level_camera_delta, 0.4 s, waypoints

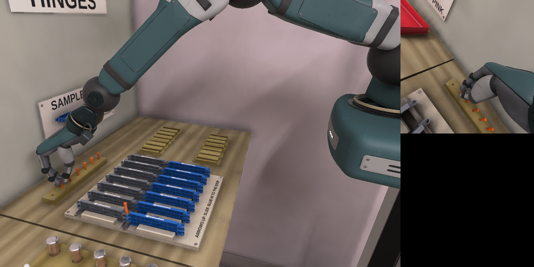R -314 371 533, 0 100 0, -100 0 2, 0, tips 16 41 124, 24 54 125, 7 52 125. Base. Camera 414, 2 41 91, 100 -4 0

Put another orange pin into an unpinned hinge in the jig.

R500480501500499501500t500503499i500498500m500498500 B500500500
